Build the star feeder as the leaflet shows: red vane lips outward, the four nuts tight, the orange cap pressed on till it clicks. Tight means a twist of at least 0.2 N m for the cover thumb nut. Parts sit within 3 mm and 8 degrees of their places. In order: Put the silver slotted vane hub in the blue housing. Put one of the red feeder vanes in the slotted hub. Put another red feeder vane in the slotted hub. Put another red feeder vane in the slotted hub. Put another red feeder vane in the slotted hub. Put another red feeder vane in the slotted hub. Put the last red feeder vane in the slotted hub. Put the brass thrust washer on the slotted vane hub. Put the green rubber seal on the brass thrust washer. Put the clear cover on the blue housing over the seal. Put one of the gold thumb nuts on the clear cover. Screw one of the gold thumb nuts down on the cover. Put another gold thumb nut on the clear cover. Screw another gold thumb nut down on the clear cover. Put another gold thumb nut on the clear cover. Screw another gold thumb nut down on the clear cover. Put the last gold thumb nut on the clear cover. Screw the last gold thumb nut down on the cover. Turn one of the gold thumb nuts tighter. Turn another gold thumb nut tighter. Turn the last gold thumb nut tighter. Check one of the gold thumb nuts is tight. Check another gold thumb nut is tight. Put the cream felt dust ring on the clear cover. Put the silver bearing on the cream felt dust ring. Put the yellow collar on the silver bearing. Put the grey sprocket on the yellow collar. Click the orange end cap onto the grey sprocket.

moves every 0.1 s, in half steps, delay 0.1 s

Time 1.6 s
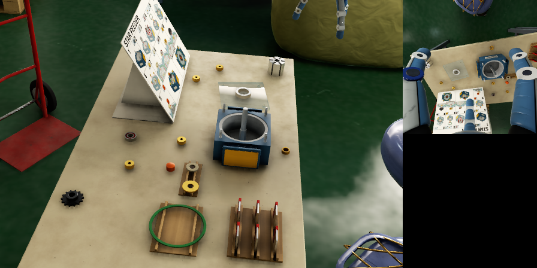C538 R589659578500600500428500431142t500418647i571541647m429541647e667607556

hold
R500494500
R500482500e500482500
R500466500e500464500
R500452500e500454500
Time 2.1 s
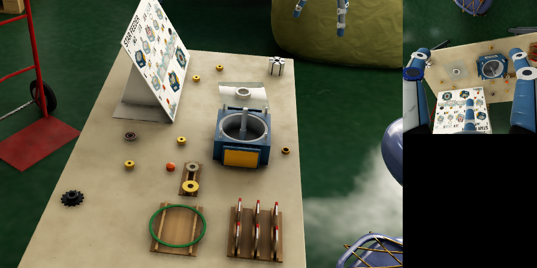C538 R589655578500600500428500431142t500418647i571541647m429541647e667603556

R500444500e499456502
R500448500e500456500
R500454500e500456500
R500458500e500456500
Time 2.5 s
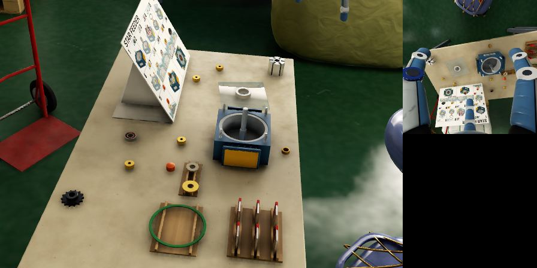C538 R589646578500600500428500431142t500418647i571541647m429541647e667596556

R500460500e500456500
R500470500e501456498
R500484500e501472498
hold
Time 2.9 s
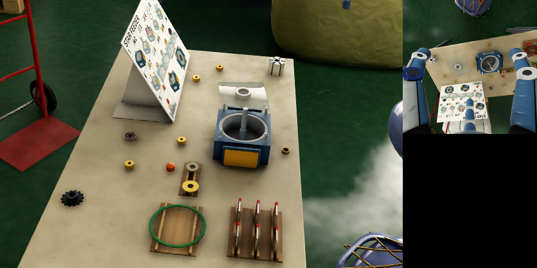C538 R589638578500600500428500431142t500418647i571541647m429541647e667585556

hold
hold
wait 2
B504503505
B510510514
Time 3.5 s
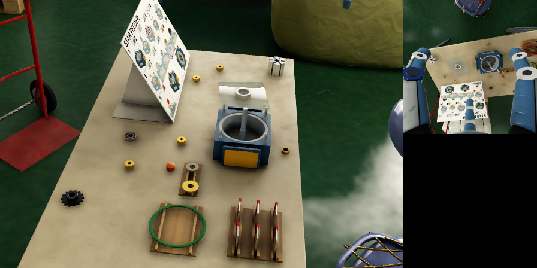C538 R589638578500600500428500431142t500418647i571541647m429541647e667586556

B518518525
B525525536
B531532545
B535537552
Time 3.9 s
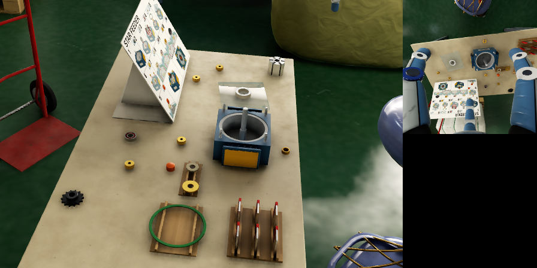C538 R577638571500600500433500426142t500418647i571541647m429541647e656586554

B539542558
B542545562
B543546562
B541544560
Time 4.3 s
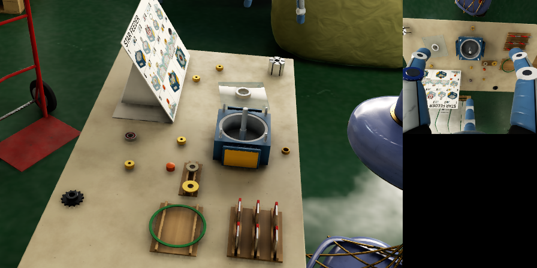C538 R545638546500600500448500415142t500418647i571541647m429541647e622586542

B539541558
B536538554
B531532545
B526527536
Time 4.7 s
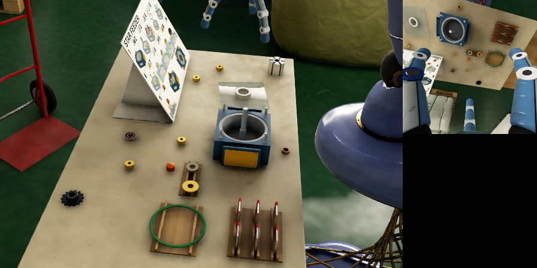C538 R522638520500600500462500407142t500418647i571541647m429541647e600586530

B519518526
B511510515
hold
hold
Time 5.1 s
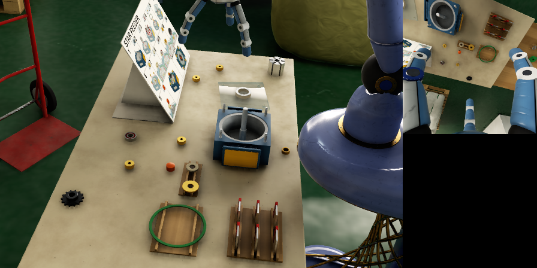C538 R513638509500600500469500405142t500418647i571541647m429541647e593586525

hold
hold
R509504521500502500500t500502500i498499500m502499500
R522508548500504500500t500508500i493496500m507496500
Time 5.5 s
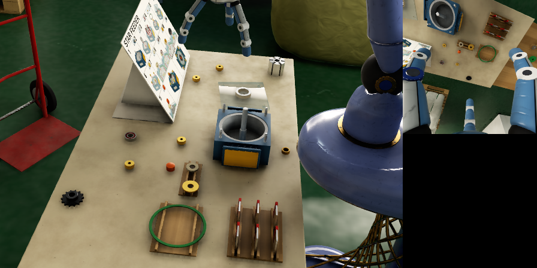C538 R514638509500600500468500405142t500418647i571541647m429541647e593586525

R533518579500508500500t500512500i490494500m510494500
R540530601500512500500t500511500i491495500m509495500
R547540617500514500500t500508500i491495500m509495500
R551542624501516498500t500506500i491495500m509495500
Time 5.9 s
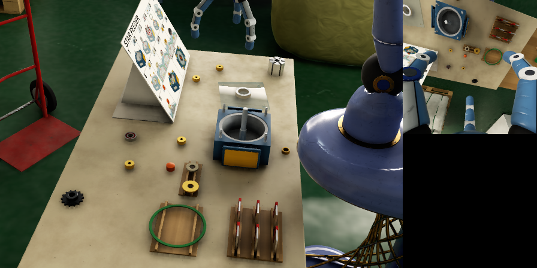C538 R520642524500600499463499407124t500430647i561535647m439535647e601584525

R552544627501518498500t500505500i491495500m509495500
R550542625501520498500t500505500i491495500m509495500
R550542628503520500500t500507500i491495500m509495500
R550544628503520500500t500508500i491494500m509494500
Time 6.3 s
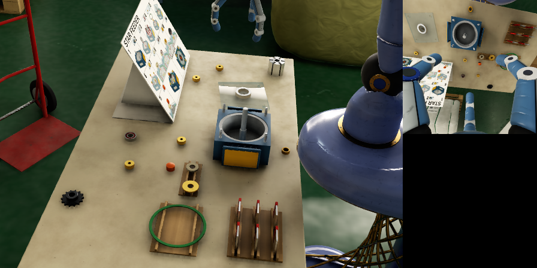C538 R531652550500600499452499412103t500437647i550529647m450529647e608583526

R552548627503522500500t500508500i491494500m509494500
R550552623503522500500t500508500i496498500m504498500
R548556621501522498500t500508500i496498500m504498500
R547562620501522498500t500508500
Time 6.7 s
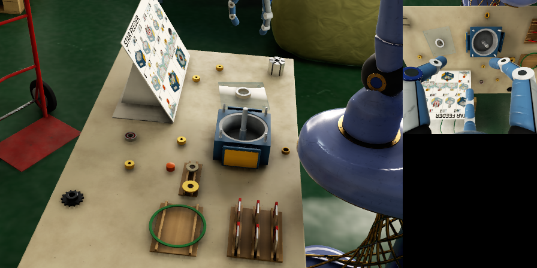C538 R542662576500600499439499421081t500447647i540523647m460523647e607583530

R547568620503522500500t500501500i493496499m507496499
R547570617503522500500t500512498i481489495m519489495
R544572615503522500500t500504499i496498499m504498499
R544578615503522500500t500501500i506504501m494504501
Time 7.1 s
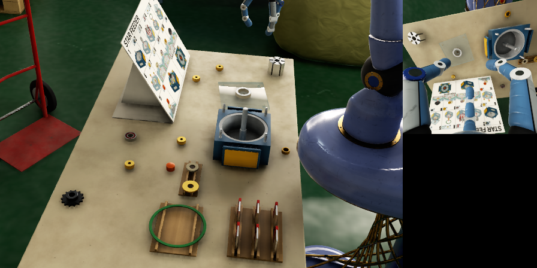C538 R552675601500600499427499432063t500455647i532518646m468518646e600586541

R541582612503522500500
R542584610503522500500
R542586608503520500500
R542590608503520500500i501500500m499500500
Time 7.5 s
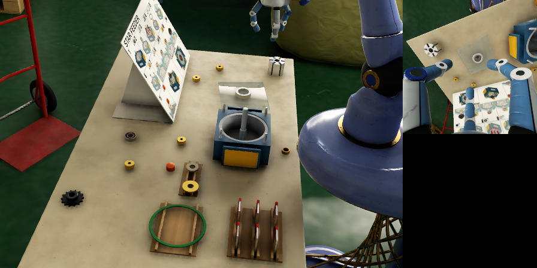C538 R563695627500600499416500446071t500456647i537522647m462522647e592597564

R539592605504518501500
R537594601504516501500
R535594594502516501500
R530592582502514501500
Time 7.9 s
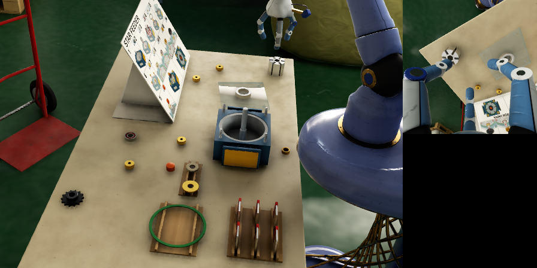C538 R571711646500600499411500455071t500456647i538522647m462522647e590608578

R520578557
R511560533504504501500
R503532515
R498512506
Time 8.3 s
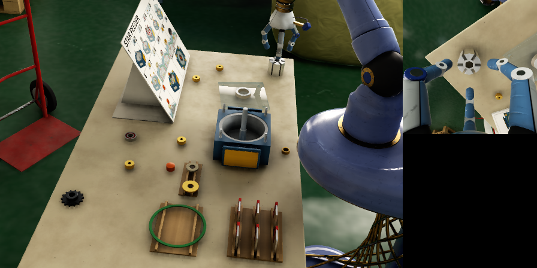C538 R576727658500600499408500461071t500456647i538522647m462522647e590622590

hold
hold
hold
hold
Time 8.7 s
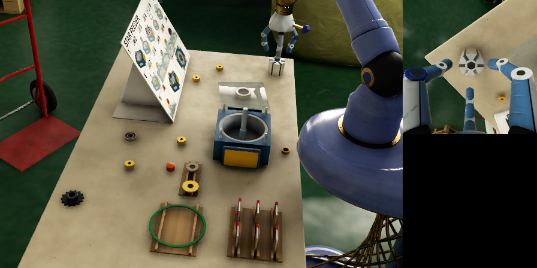C538 R576729659500600500408500462071t500456647i538522647m462522647e590623591

hold
R498498499
hold
R498500499
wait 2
R502518494498502499500
R505536491498504499500t500502500i498499500m502499500
R504546493t500506499i493496499m507496499
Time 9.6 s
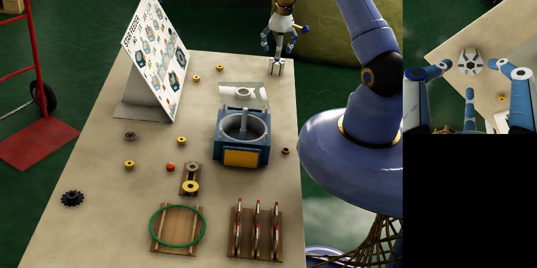C538 R576730659500600500407500462071t500456647i538522647m462522647e590624591

R501542498t500502500i498499500m502499500
R500526500
hold
R501500498
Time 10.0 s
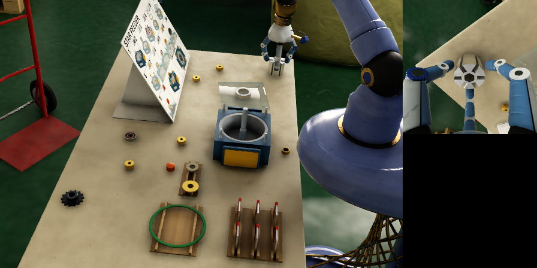C538 R576739658500600499407500463065t500459647i535520647m465520647e589628593

Rt500503500i497499500m503499500
Rt500505500i496498500m504498500
Rt500505500i496497500m504497500
Rt500505500i496497500m504497500
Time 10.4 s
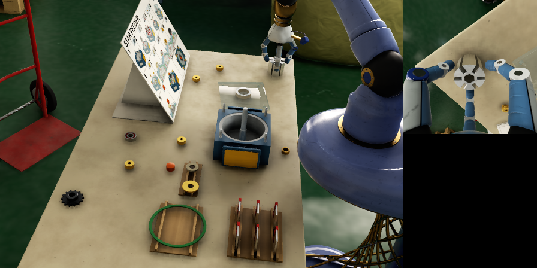C538 R576739658500600500407500463061t500462647i533520647m466520647e589628593

Rt500505500i496497500m504497500
Rt500505500i496498500m505498500
Rt500513496i485492494m516491494
Rt500524490i471483485m530482485
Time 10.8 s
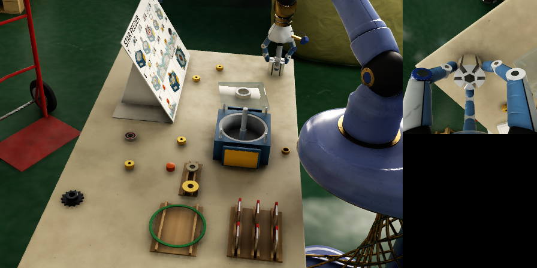C538 R576739658500600500407500463053t500466647i530517647m469518647e589628593

Rt500529487i465480480m535479479
Rt500525489i469482483m532481482
Rt500523490i470484485m530482484
Ri471485486m529482485
Rt500522491i472485486m529483485
hold
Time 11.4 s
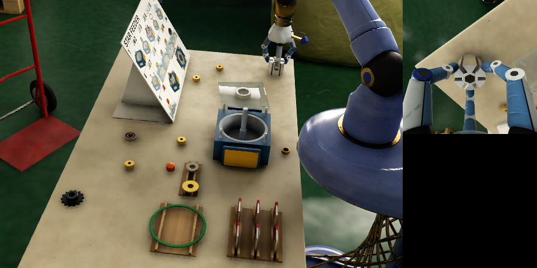C538 R576739658500600500407500463049t500468646i528516646m471517646e589628593

Rt500521491
hold
hold
R500496500
Rt500523491i470484485m530481484
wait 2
R496480486
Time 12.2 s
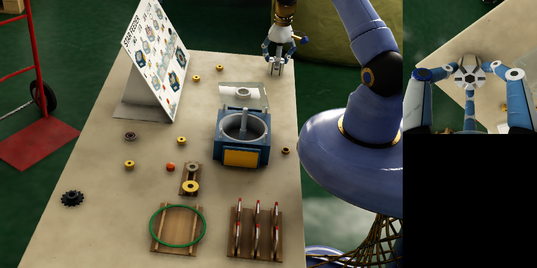C538 R576739658500600500407500463049t500468646i528516646m471517646e589628593

R489458470500502500500
R479446439500506500500
R470444413500510500500
R463442393500512500500
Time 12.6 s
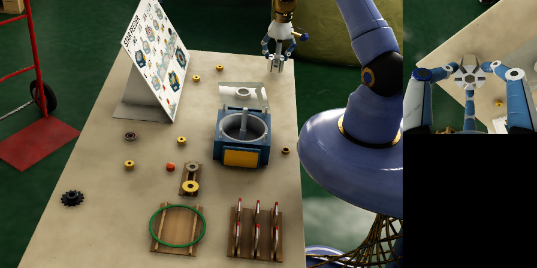C538 R574732651500600500406500465049t500468646i528516646m471517646e589620588

R461444384500514500500
R459448380498516499500
R457452378497518500500i471485485m530482484
R457454378497518500500
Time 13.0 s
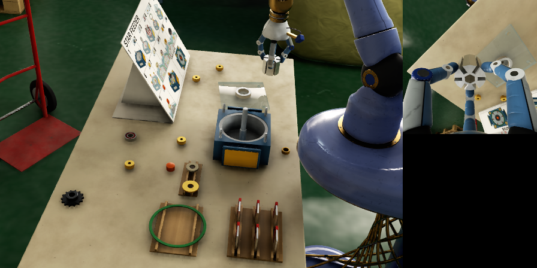C538 R566721628500600501403500475049t500468646i528516646m471517646e586603570

R459456377497520500500
R459458377498520499500
R459460377497518497500
R457462375496518499500
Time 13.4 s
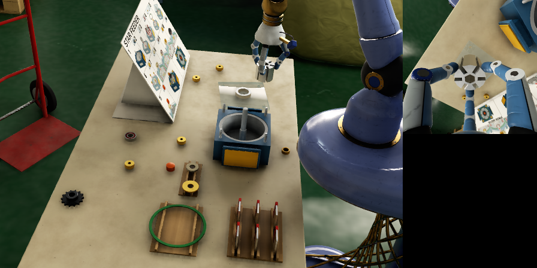C538 R556711600500600501400500490049t500468646i528516646m471517646e589591547

R457464375497518500500
R457466375497518500500
R457470375498516499500
R458474381498514499500
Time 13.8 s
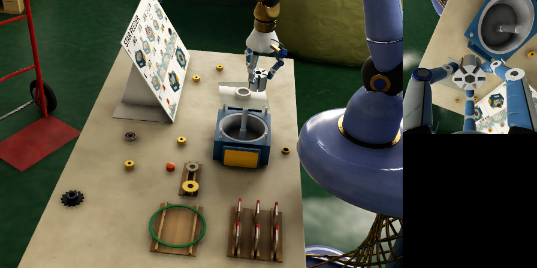C538 R548704577500600501400500501049t500468646i528516646m471517646e593587537

R463482393499510502500
R471496417497508500500
R480506443497506500500
R488508474
